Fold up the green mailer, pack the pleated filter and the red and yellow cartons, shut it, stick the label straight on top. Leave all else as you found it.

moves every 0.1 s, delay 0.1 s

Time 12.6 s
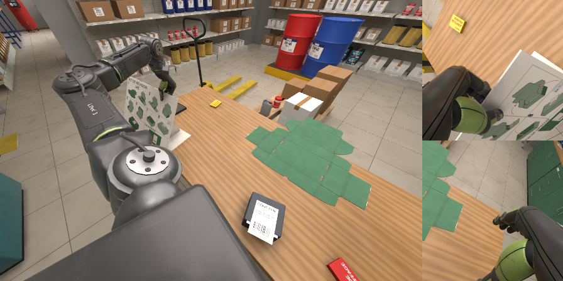C546 R632571274499600500584501554096t515488623i521606624m504606625r487607622l472604602e617554191 L446591409453587488433456440000t516459624i522446625m505448624r488450621l473450609e425544333 E557546

L499498498500500499500t499502500i498497500m500496500r500496500l500496500
L499498498t499504500i500495500m500495500r500495500l500495500
Lt498517500i500486500m500486500r500480501l499482500
Lt498520500i499479499m500481501r500478500l499477501
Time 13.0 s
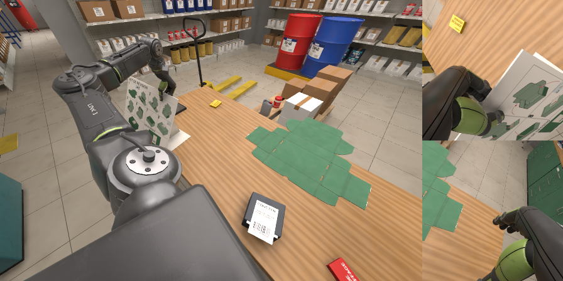C546 R632571275499600500584501554096t515488623i521606624m504606625r487607622l472604602e617554191 L446591409454588488433456440003t517462624i523443625m505444624r488446621l473447609e425544333 E557546

Li498484500m500485501l500481500
Lt500507500i499493500m499491501l501489500
Lt500502500m499497500
hold
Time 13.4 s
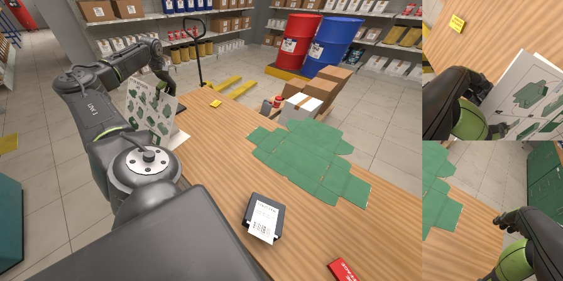C546 R632571275499600500584501554096t515488623i521606624m504606625r487607622l472604602e617554191 L446591409454588488433456440040t515481624i521424625m504426626r488425621l472424609e425544333 E557546

hold
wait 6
L501497499t500505500i500495500m500495500r500495500l500495500
L507486502t500508500i500492500m500492500r500492500l500492500
L515474504
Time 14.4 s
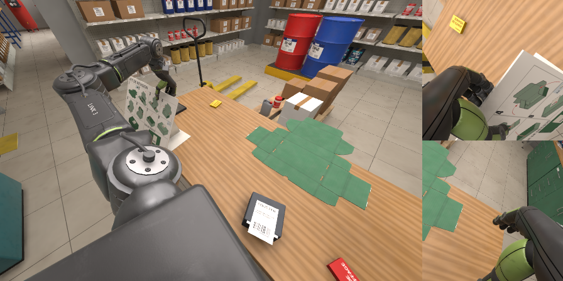C546 R632571275499600500584501554096t515488623i521606624m504606625r487607622l472604602e617554191 L447590410454588488433456440046t515484625i522422625m504422625r488422621l472420610e425544333 E557546

L521468504
L524469502500501500500t500504500i499496500m500496500r500496500l500497500
L531476496499503499500t500515500i499485500m500485500r500485500l500490497
L538482489499505498500t500522499i500478499m500477500r500480500l500486495
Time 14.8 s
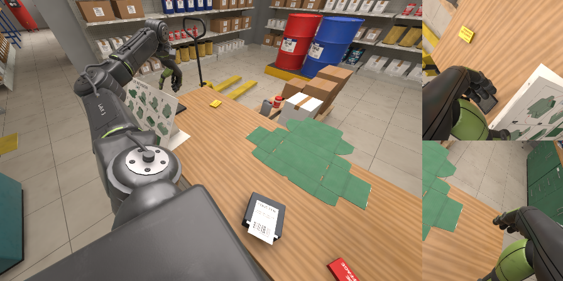C546 R632571274499600500584501554096t515488623i521606624m504606625r487607622l472604602e617554191 L456578412454588488432457441060t515491625i521415625m504415626r488415621l472412610e432546339 E557546

L542488484499507497500t500519498r500484500l500488495
L544492481499508497500l499490495
L544493480499507497500r500495500
L545493480499507496500l500497498
